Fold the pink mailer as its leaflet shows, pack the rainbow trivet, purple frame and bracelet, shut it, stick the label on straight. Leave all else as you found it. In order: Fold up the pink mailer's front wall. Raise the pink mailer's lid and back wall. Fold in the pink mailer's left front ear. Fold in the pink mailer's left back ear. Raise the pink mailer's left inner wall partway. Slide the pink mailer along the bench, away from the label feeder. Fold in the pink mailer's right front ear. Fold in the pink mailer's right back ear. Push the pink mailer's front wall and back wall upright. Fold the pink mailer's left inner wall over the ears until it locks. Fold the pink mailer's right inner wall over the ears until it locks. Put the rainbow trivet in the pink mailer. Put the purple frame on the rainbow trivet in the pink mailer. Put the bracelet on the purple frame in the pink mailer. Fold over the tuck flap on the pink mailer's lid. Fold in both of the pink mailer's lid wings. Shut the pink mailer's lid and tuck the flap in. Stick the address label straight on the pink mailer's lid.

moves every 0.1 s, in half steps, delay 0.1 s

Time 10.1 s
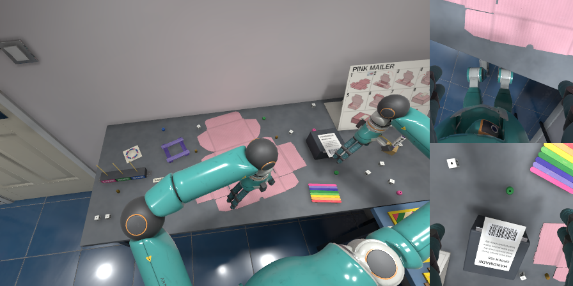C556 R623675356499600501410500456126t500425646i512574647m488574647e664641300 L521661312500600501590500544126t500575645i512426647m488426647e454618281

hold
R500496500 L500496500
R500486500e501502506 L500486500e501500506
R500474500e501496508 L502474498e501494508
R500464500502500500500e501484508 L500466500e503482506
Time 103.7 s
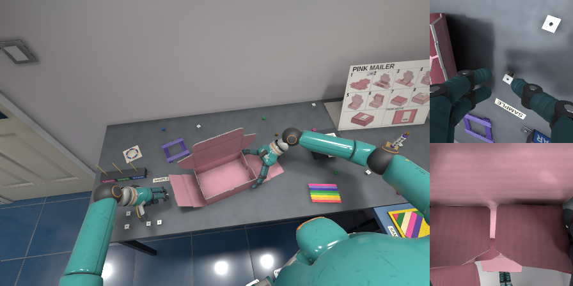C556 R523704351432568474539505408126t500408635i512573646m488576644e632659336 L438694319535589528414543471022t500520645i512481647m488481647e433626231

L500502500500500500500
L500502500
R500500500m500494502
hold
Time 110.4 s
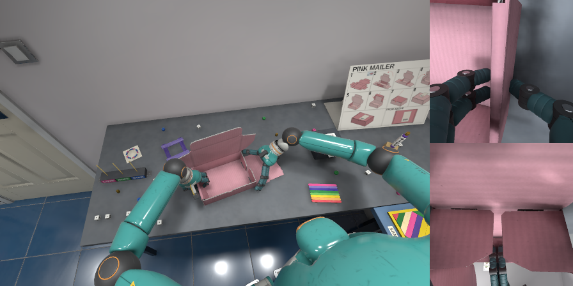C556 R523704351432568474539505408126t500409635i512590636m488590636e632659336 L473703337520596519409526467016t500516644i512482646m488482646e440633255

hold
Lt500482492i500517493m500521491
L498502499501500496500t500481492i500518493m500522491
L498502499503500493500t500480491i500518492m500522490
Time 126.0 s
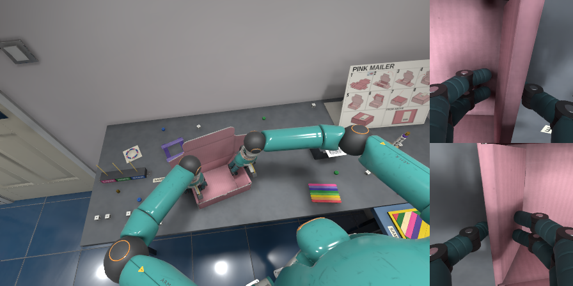C556 R515701350486599509408491462024t500479645i512521647m488519646e599636342 L467707335491599508408495460023t500521645i512481646m488480646e444632263

R499526502504500491500t500507498i500496499m500495499
R501518503499500497500t500508498
R503510503493498506500i500496499m500495498
R506508507491498512500t500509497m500494498e528506511
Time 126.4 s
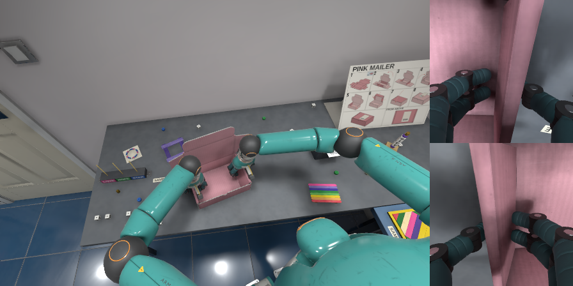C556 R515703351489599510408493462020t500481645i512519646m488518646e597637341 L467707335491599508408495460023t500521645i512481646m488480646e444632263

R508508507491498513500t500509497i500495499m500493498
R508506507491498513500t500509497i500493499m500491498
R508504507491498513500t500509497i500492498m500490497
R506504507491498513500t500509497i500490497m500488496
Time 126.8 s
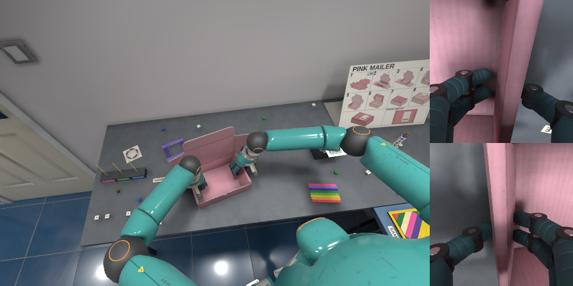C556 R516703351479598504409482462019t500483644i512520647m488519646e603638343 L467707335491599508408495460023t500521645i512480646m488480646e444632263

R506504507493498512500t500510497i500489497m500487496
R504502506493498512500t500511496i500489496m500486495
R502502505495498513500 Li500469505
R500502504494498515500t500512496i500487496m500484494
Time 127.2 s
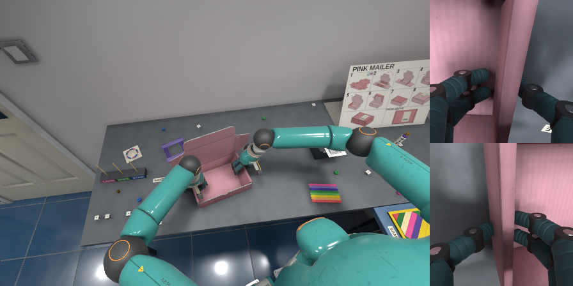C556 R517703352470595499412472462017t500484644i512519647m488518647e609641343 L467707335491599508408495460024t500521645i512479646m488480646e444632263

R501502503494498515500 Li500471505
R501502503t500513495i500486495m500483493
Li500472505
R499502502497500501500t500515494i500485494m500482493
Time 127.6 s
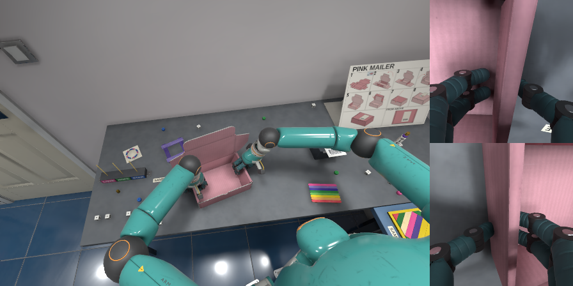C556 R517703352464593496414466462017t500485644i512519647m488518647e612643343 L467706335491599508408495460024t500521645i512479646m488480646e444632263

hold
R499502502499500502500t500516493i500484494m500481492 Li500473505
hold
R499502502499500504500t500517492i500483493m500480491
